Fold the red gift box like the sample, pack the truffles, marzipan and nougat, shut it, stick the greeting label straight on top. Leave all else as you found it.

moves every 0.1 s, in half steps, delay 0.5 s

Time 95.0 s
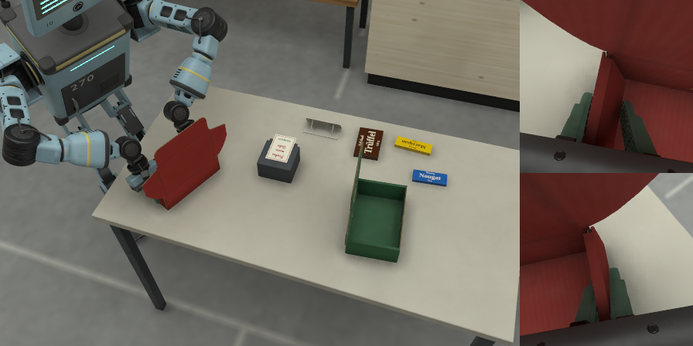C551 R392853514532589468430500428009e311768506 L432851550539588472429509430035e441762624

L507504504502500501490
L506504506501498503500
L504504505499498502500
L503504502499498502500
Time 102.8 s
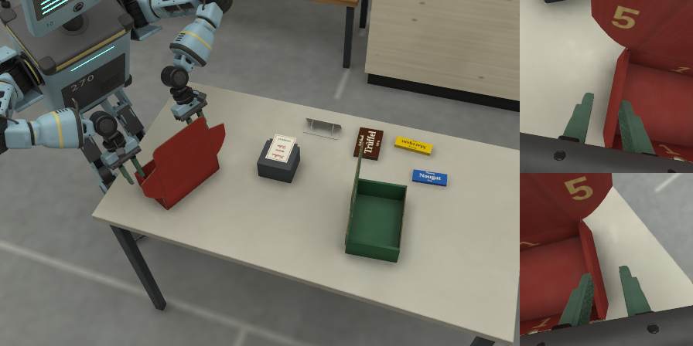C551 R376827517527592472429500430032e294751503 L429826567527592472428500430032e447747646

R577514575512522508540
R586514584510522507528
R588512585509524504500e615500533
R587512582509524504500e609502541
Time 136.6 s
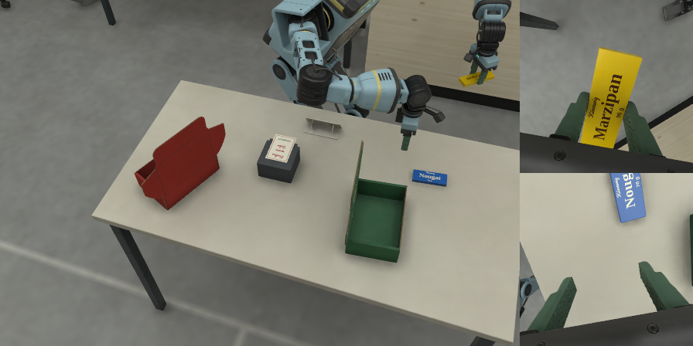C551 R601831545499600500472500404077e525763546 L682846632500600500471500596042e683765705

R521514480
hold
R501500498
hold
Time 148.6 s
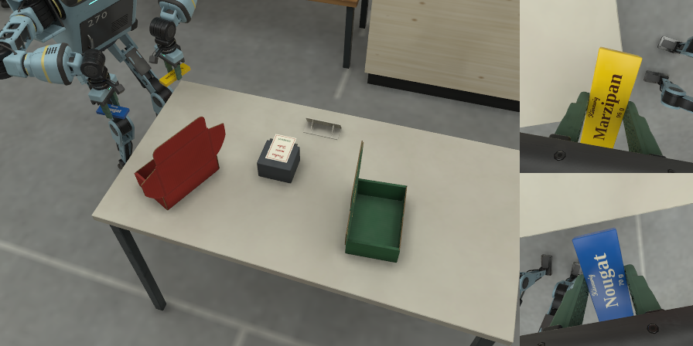C551 R350817585500600500469500405044e273758591 L395830643500600500428500570042e425755711

R501500498 B512489499
B518484499
B522480498
B526476498
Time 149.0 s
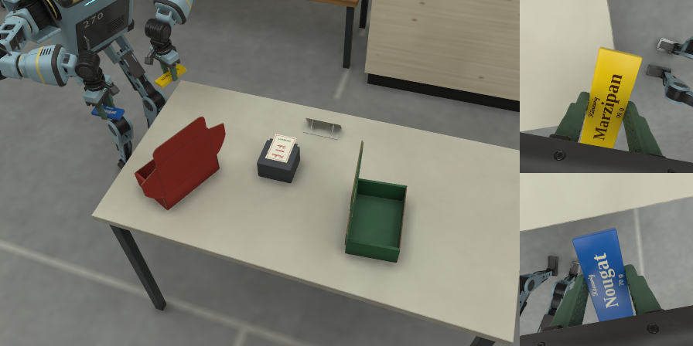C551 R346817584500600500469500405044e269758590 L392830642500600500428500570042e422755710

B530472498
B534469498
B537467497
B539465497
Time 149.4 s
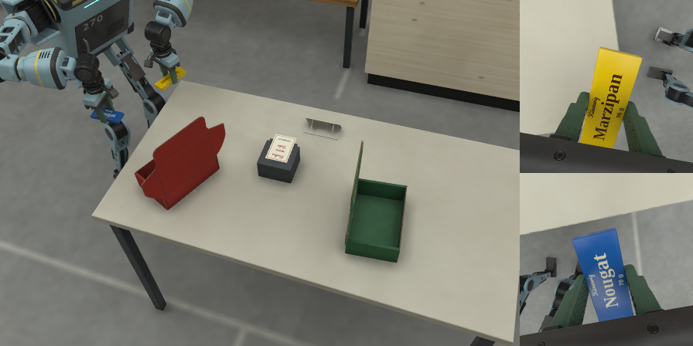C551 R347817577500600500469500405044e270758580 L393830634500600500428500570042e423755700

B540463497
B541462498
B542462497
B541463497
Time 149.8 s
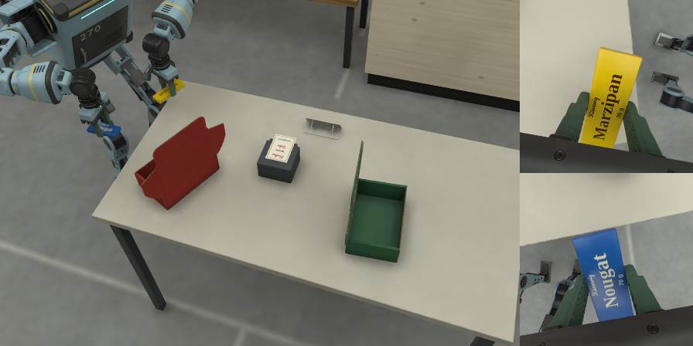C551 R347817558500600500468500405044e270758561 L393830615500600500429500570042e424755680

B540464497
B538466498
B535468498
B532471498
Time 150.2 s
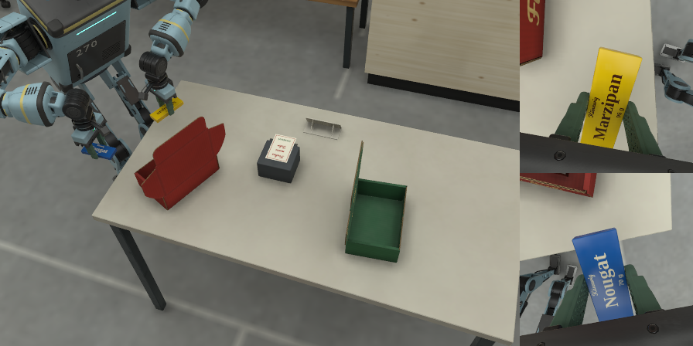C551 R347817534500600500467500405044e270758537 L393830590500600500429500571042e425755655

B528475498
B524478498
B519482498
B515487499
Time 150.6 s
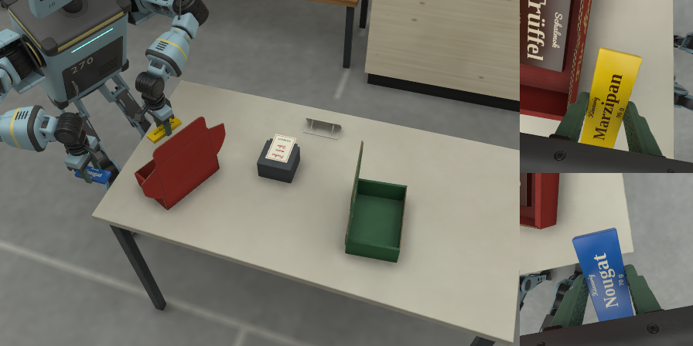C551 R347817513500600500467500406044e270758520 L394830569500600500430500571042e425755637

B510492499
B504496500
hold
hold
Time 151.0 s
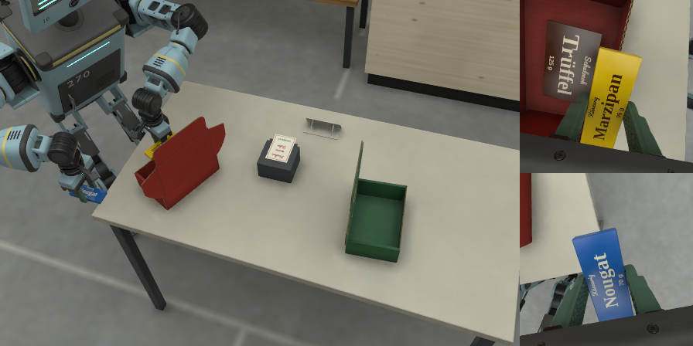C551 R346818495500600500466500406044e269758503 L394830551500600501430500572042e426755619

hold
hold
L517504489
L532508481
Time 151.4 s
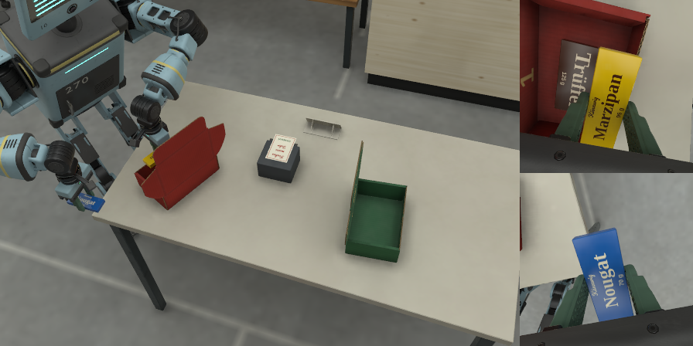C551 R346818489500600500466500406044e269758497 L394830545500600501431499572042e426755612

L547520473500498500500
L554534469
L540552476
L519564489
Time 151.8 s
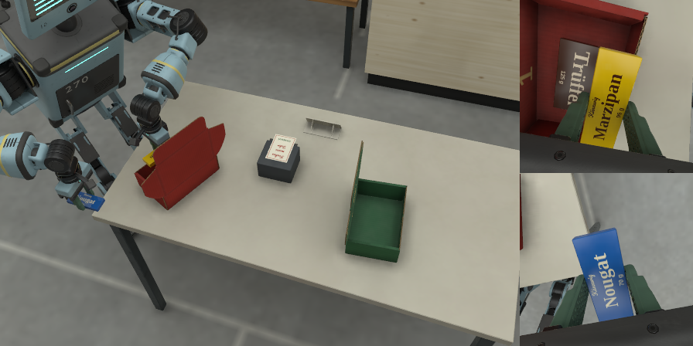C551 R346817490500600500466500406044e269758497 L394830545500600500431500572042e426756613

L505560496
L500550500
L500532500
L500518500498500499514
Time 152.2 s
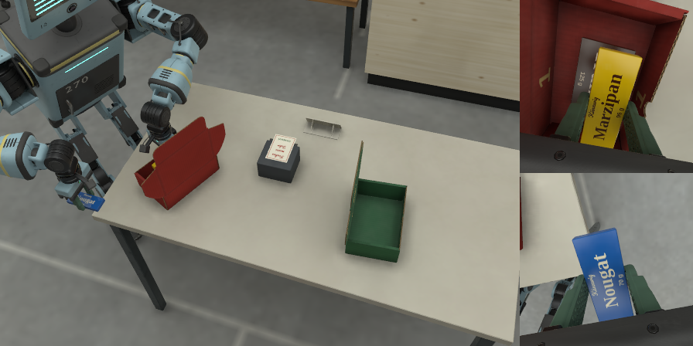C551 R346817490500600500466500406044e269758497 L403834540500600501430500571042e426760611

hold
L499502502
hold
hold
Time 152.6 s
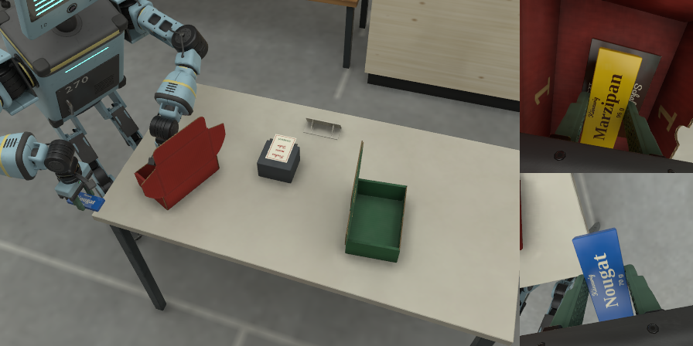C551 R346817489500600500466500406044e269758497 L406847538500600501430499571042e425768609

hold
R516504516500490500500 L500478500
R537508532500480500500 L502452501
R561514550500468500500 L502424508e509450518
R578518566500458500500 L502412523e516442527
R590522577500450500500 L506422557e532442553
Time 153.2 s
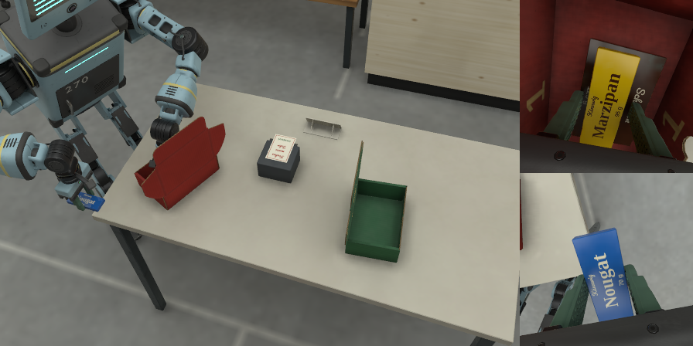C551 R346817489500600500466500406044e269758497 L406849538500600500430500571056e425769609

R596522583500448500500 L510442590e549450578
R599522585498448499500 L512456609501498503500e549454593
R598524584500446500500 L511466618e548466604
R598524584500446500500 L512468623502500501500e542472610
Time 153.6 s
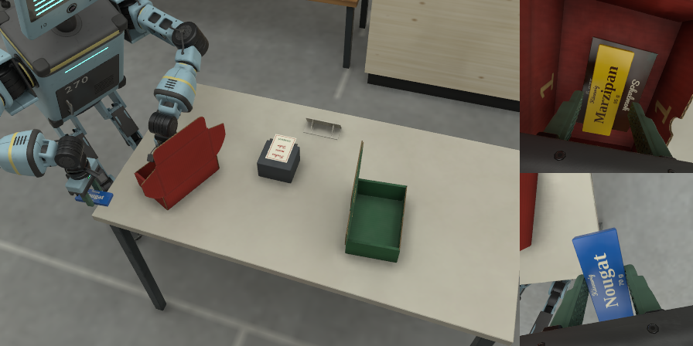C551 R356820497500600500484500401044e281758497 L406837539501600500430501571056e427760613

R596522583501448498500 L512468626e535476614
R591522580501450498500 L512470623e526480616
R584520573498454499500 L510472612
R565518558498464499500 L507478587
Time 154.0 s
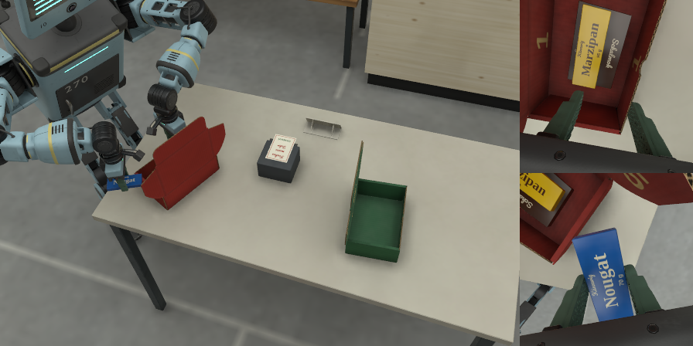C551 R377825515500600500523500403044e304761503 L408825559500600499429500571056e437750632

R544510539501474498500 L505486561
R522506517 L502494530
L501498510
L500500500
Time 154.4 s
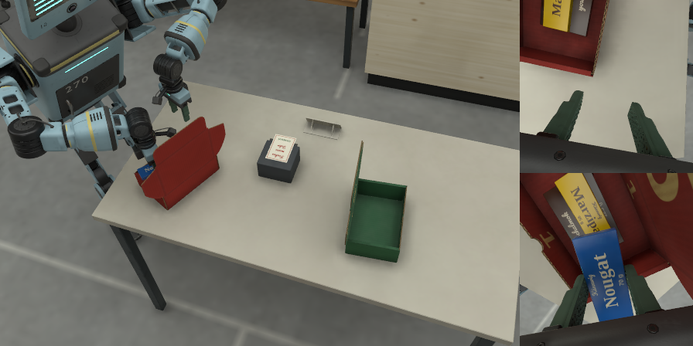C551 R397830533499600500558501419044e325765514 L411818585500600499430500571056e443746656

hold
R500502500
R500522500
R500544500
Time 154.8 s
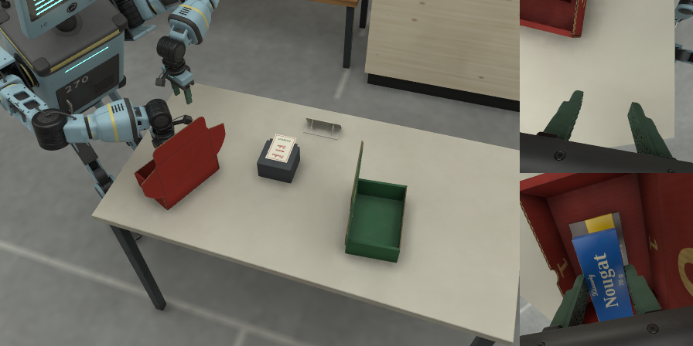C551 R405832540500600500570501429044e331767519 L412816596500600500430500571056e444747665

R500560500
R500562500
R500546500
R500524500500500500515
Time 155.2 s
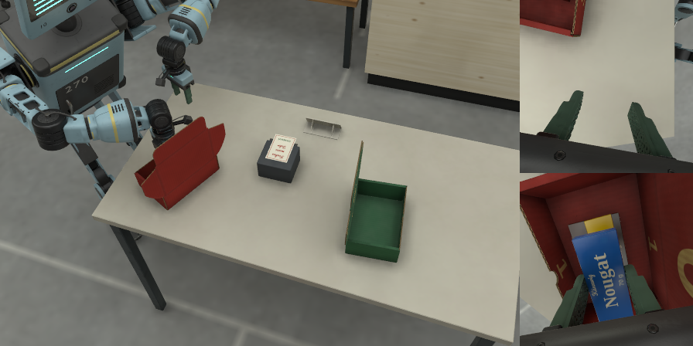C551 R405832540500600500570500429044e331767519 L412816596500600500430500571056e444747665

R500510500
hold
hold
hold
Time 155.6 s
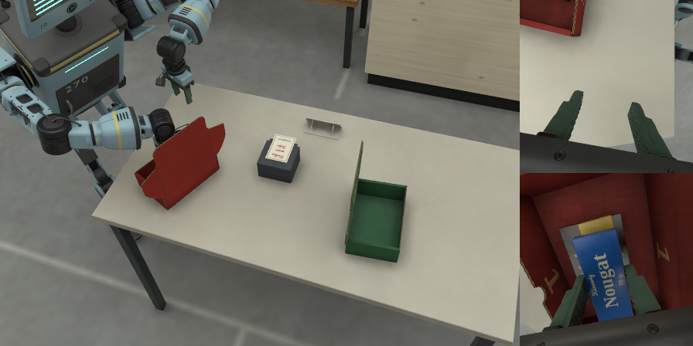C551 R405845540500600501570501428044e332774520 L412816596500600500430500571056e444747665

hold
R500480500502500497500 L510494485494500506478
R502456501504500493500 L520488466488500511500
R503420502509500489500 L538478439479500520500
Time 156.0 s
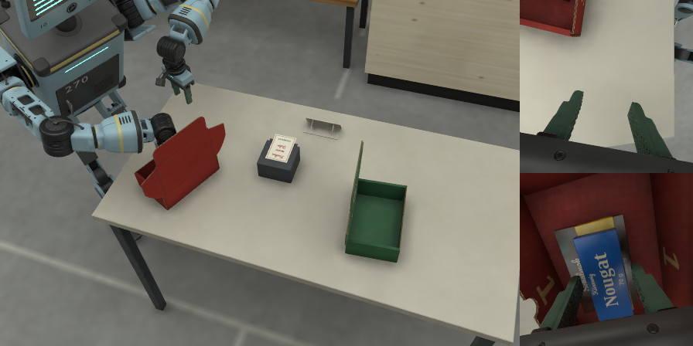C551 R405847540500600501570500429059e332775520 L412816596500600500430500571056e444747665

R504392505516500484500 L551470416471500529500e507524504
R505376503519500482500 L559464405466500533500e507526497
R504376505518498483500e470454480 L561462401466500533500
R506378506518498483500e469454485 L561462401466500533500
R507376504518500483500 L561460401465498534500
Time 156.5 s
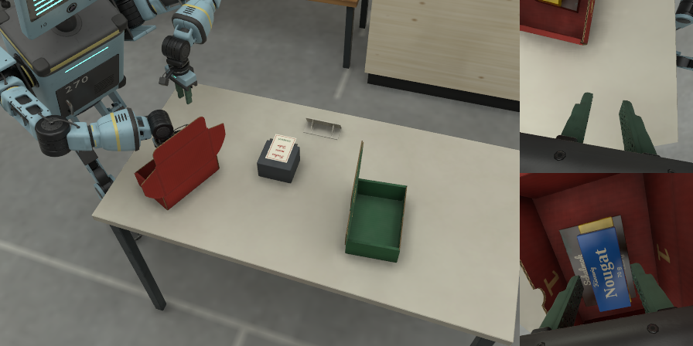C551 R405838540505600504570500428059e329771517 L416813589491599492430500571034e445749666

R504376505519500482500 L560460403466498533500
R503372502518500481500 L558460409467500531500
R501380496518500481500 L544470431475500524500
R497398483518500483500 L527482456483498515500
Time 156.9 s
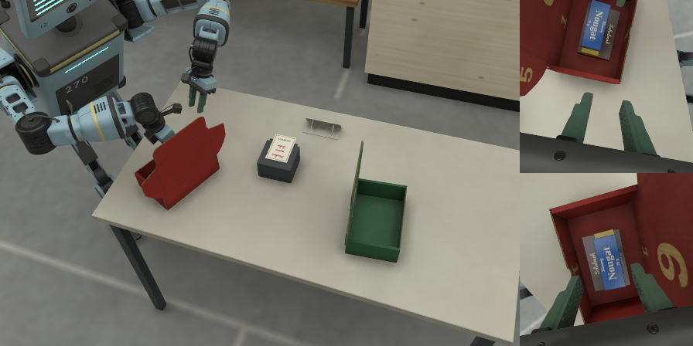C551 R406814541516597516570500429059e324763513 L427806570470591472430499572034e446754665

R488432453518500483500 L513490477491498506500
R482462423519500482500
R473484396519500482500
R469494384518500481500
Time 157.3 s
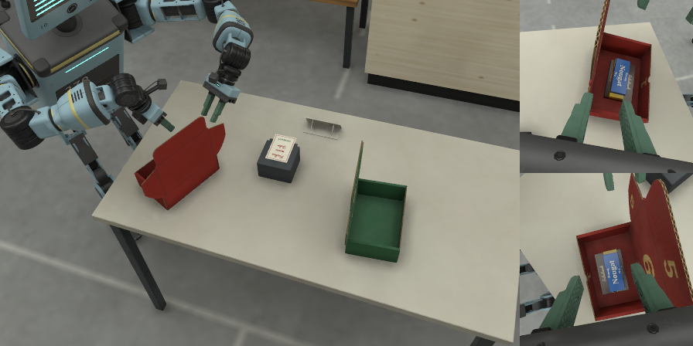C551 R407787542530591528570499429059e318755511 L440797550450572452430499572034e447763653

R469498384518500481500e453530476
R470500389517500482460
R472508397517500482460
R476524410519500482460
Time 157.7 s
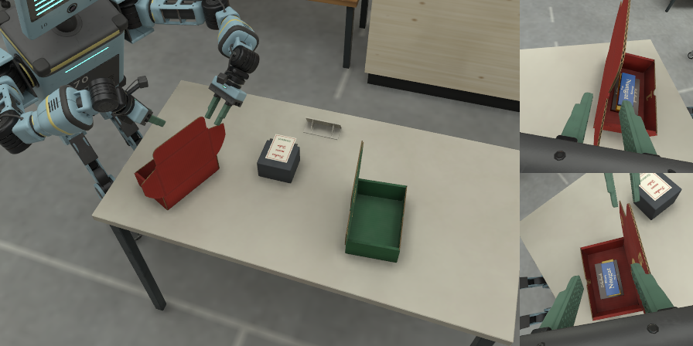C551 R404774530541582541570500429059e311754507 L442795546447567448430500571034e446765648

R483558438519500482460
R496586471517500482500
R501604491517500482500
R503612499517500482500
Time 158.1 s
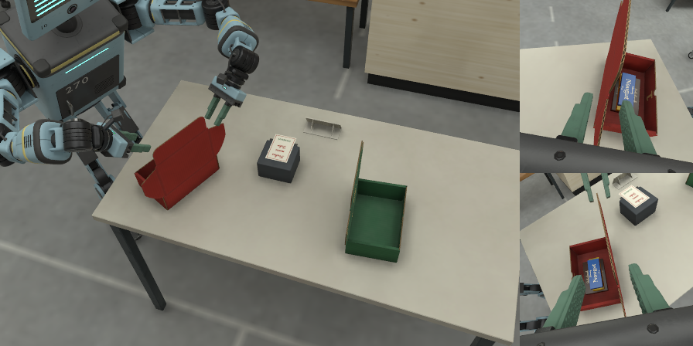C551 R397773502553567552570500429040e301763501 L442795546447567447430500571034e446766648

R501618503517502482500
R501612503517502482500
R502586501513500487500
R503554502508500491500
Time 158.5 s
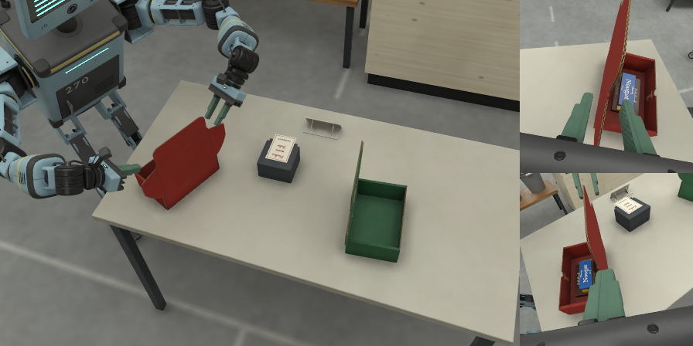C551 R395790494561552560570500429000e297778499 L442795546447567447430500571034e446766648

R502524501
hold
R500500500
hold
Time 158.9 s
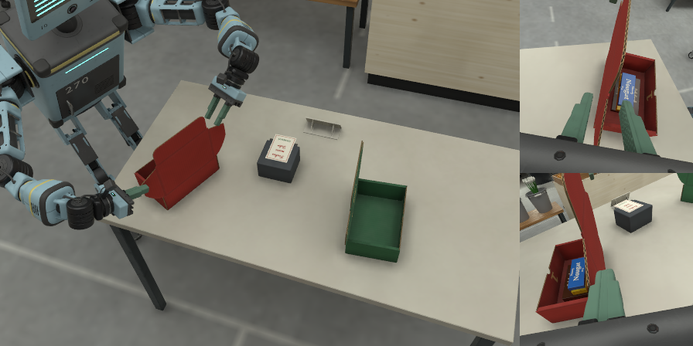C551 R395811494566538565570500428000e294792500 L442795546447567448430500571034e446766648

hold
hold
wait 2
R502500501
hold
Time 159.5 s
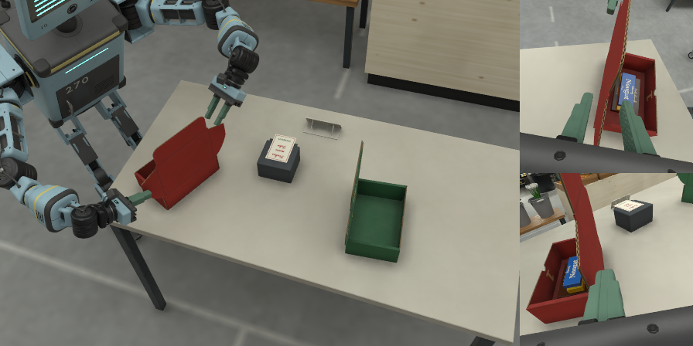C551 R395816494567534565570499428000e295797502 L442795546447567448430500571034e446766648

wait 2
L491512492
L482524481
R500500500500498500500 L471536471e495508482
R501500498 L467540466
L471536471
L477532477
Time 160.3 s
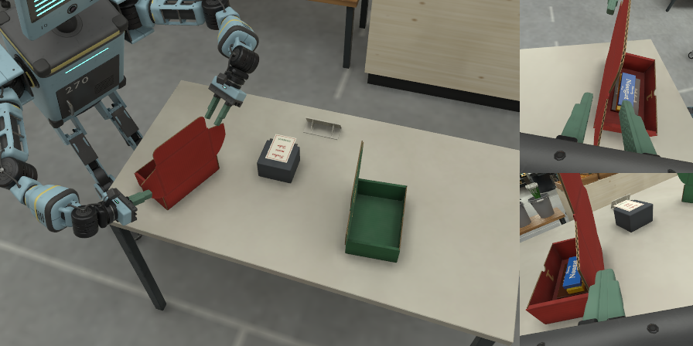C551 R396816494567534565570499428000e295797502 L442795546447567447430500571034e446766648

L489516488
hold
L500500500
L500500500500500500466
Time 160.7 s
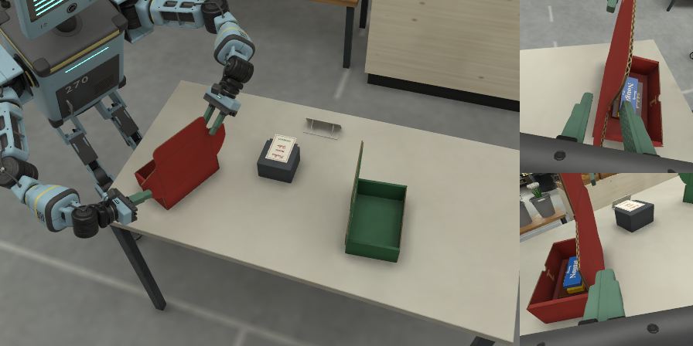C551 R396816494567534566571499429000e296796502 L437802541447567448430500571034e445768644

hold
hold
hold
hold
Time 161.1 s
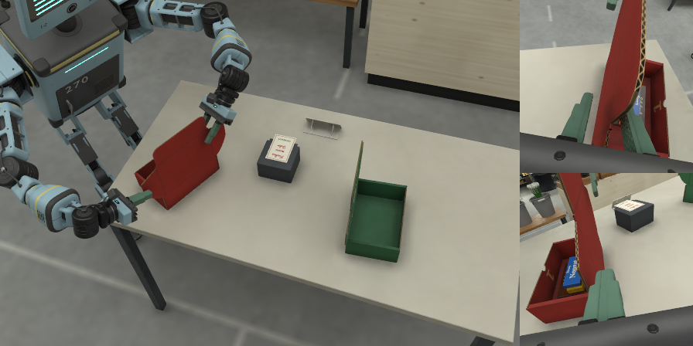C551 R396816494567534566571499429000e296796502 L434806538447567448430500571034e445770642

hold
R497500501500500500510
R488500511500500500507
R479500524500500500526
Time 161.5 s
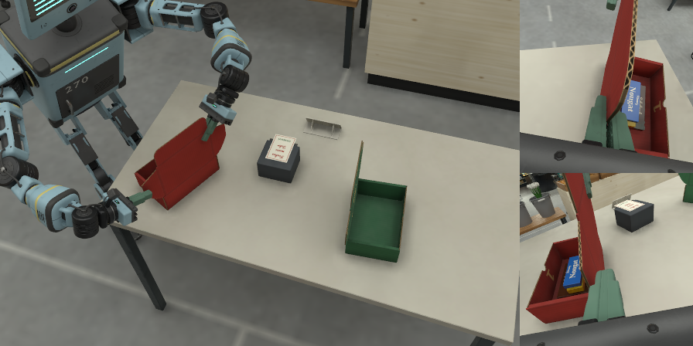C551 R396816494567534566570499429000e296796502 L433806538447567448430500571003e445770642

R482500531
R492500533500500500540
R502500537
R509500540500498500520
R518500541e500500500
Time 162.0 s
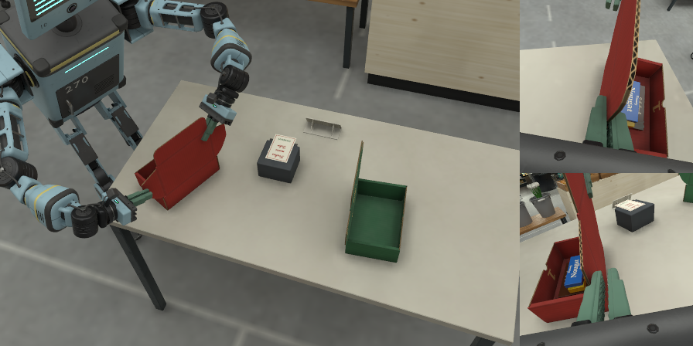C551 R394816496567534566570500429004e291797502 L433806538447567448430500571003e445770642

R526500541500500500495e509498501
R535500538e518502505
R541502532500500500478e529502507
R543502526
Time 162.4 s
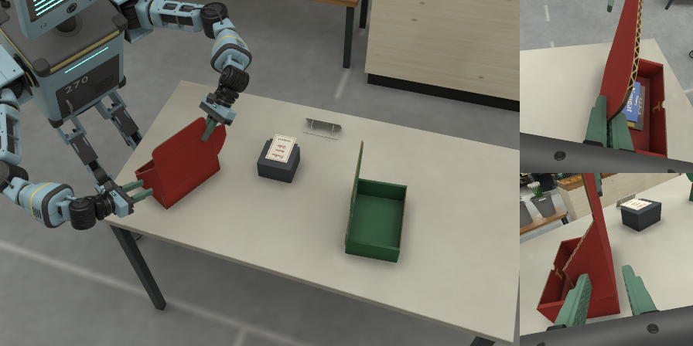C551 R393816502567534566570499429044e287799501 L433806538446567449431500572003e444770641

R541498518500500500476
R536498512
R524500511
R513500506501500498497
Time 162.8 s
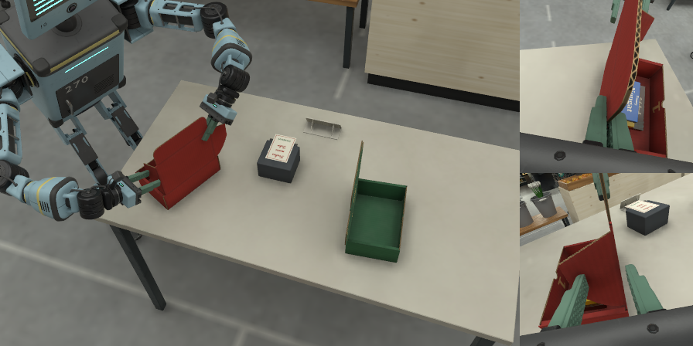C551 R399816511567535566570499429040e290799502 L434806538447567448430500571003e445770642

R505500503
R503500502500500500500
hold
hold
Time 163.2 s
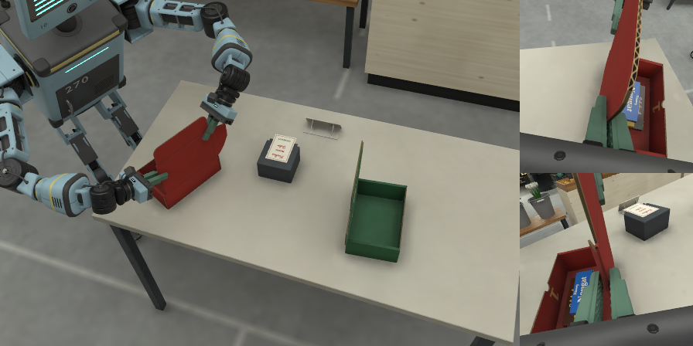C551 R406816514567535566570499429010e297799503 L434806538447567448430500571003e445770642

L495500497
hold
hold
hold
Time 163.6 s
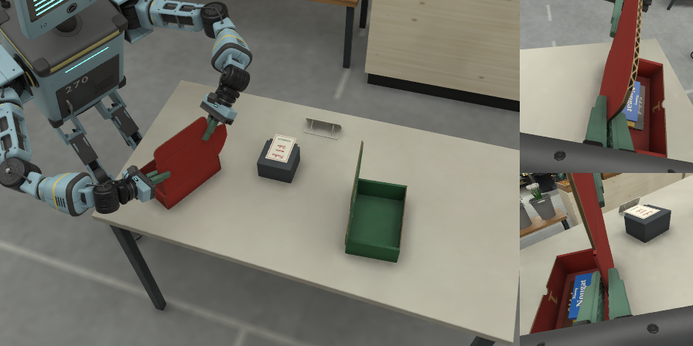C551 R407816514566534566571500429007e297799504 L434806538447567448430500571003e445770642

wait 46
L495500497500498500519
hold
hold
hold
L507494504
L517482514
L533466527497502501500
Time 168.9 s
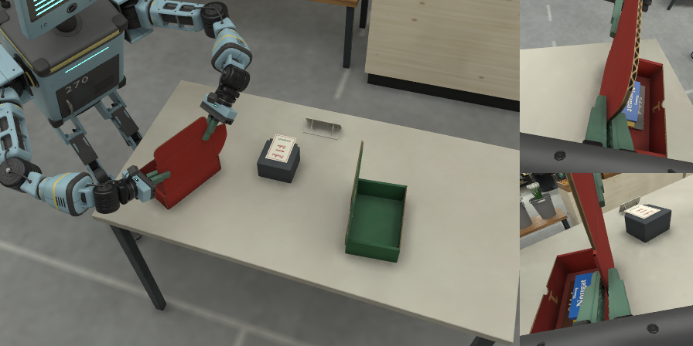C551 R407816515566534566571500429007e298799504 L434806538447567448430500571016e445770642

L549452538496502502500
L559464537493502507478
L559496523488502514500
L553538511480502523500
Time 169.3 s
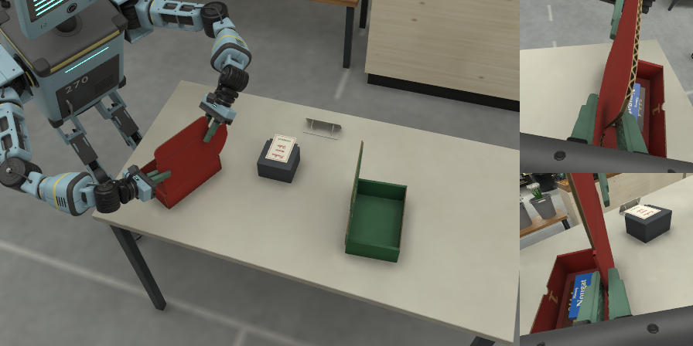C551 R407816515566534566571499429007e298799504 L434806538448567448429500571022e445769642

L538568504471500529500
L525578502471500529500
L512562503477500523500
L503536502487500513500
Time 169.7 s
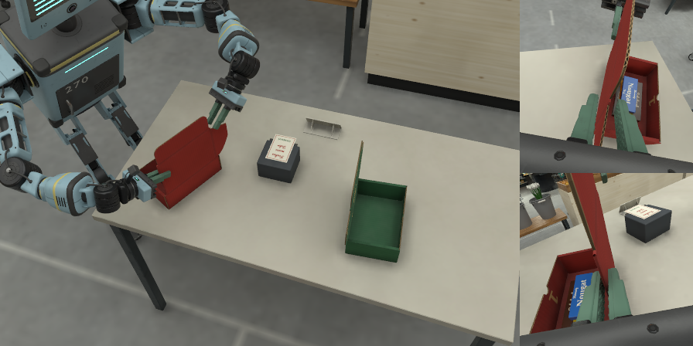C551 R407816515567534566571499429007e298799504 L445798546445563445430501572012e446770647

hold
L500502500499500502500
hold
hold
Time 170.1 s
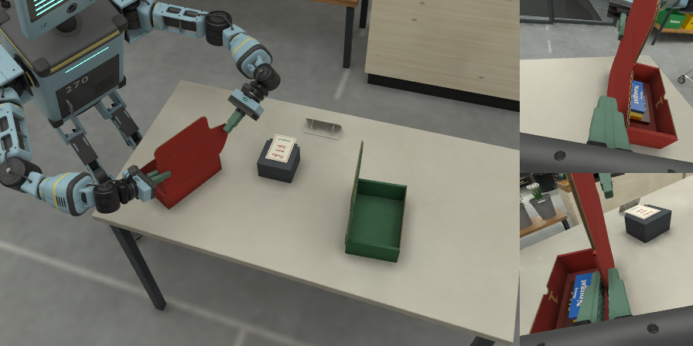C551 R407816515567534566571500429007e298799504 L453811547434539436431500572000e444786645

L485500512500500500510e508494527
L473500523500500500527
L468498522
L466500511500500500523
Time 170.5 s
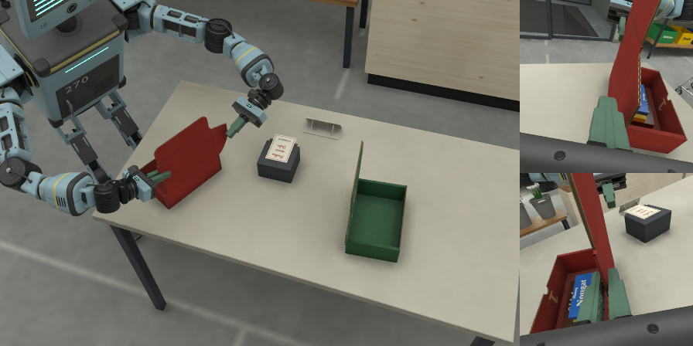C551 R407816515567534566571499429007e298799504 L453814547432534435431501572000e444788644

L463500497
L459500490500500500512
L456500480
L456500473500500500494
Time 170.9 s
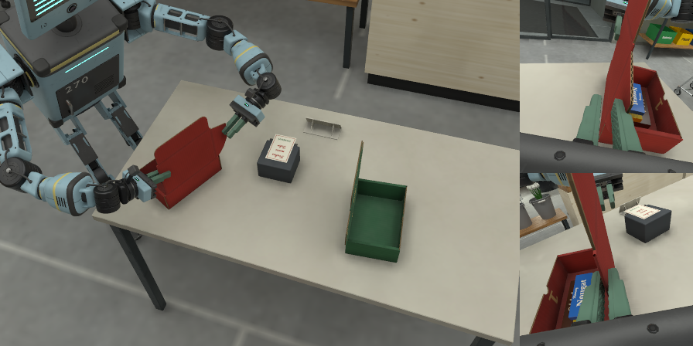C551 R407816515566534567571500430007e298799504 L450814549432534434431501572021e445788650

L459500463
L466500458500500500476
L474498456
L483498457500500500460
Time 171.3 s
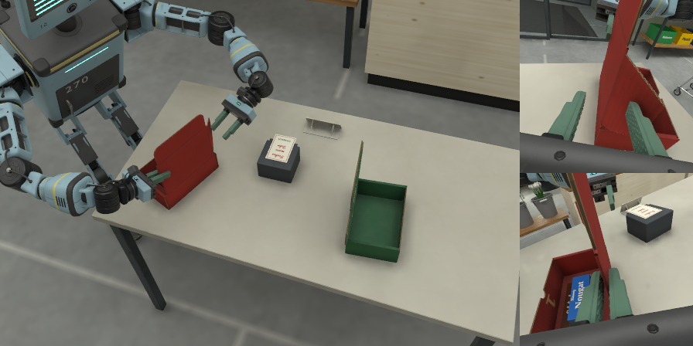C551 R407816515566534567572500430009e298799504 L443814550433534434430501572052e446788655

L492500466500500500467
L496500478
L498500489
hold
